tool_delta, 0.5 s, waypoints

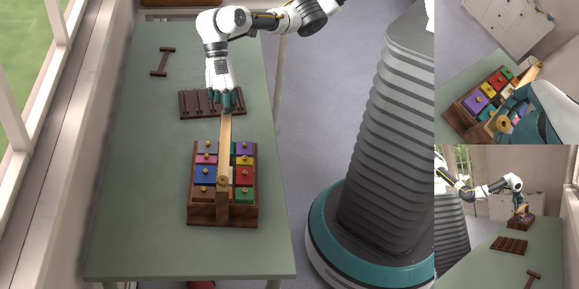R 26 842 1016, 0 100 0, 21 0 -98, 21, tips 16 28 125, 24 63 125, 6 64 125, -10 43 56, -22 42 51. Base. Camera 1030, 0 70 71, 100 0 0

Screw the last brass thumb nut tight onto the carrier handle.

R500500499500500614485t500511497i499494499m500495498r500500501l500500500 B500500500
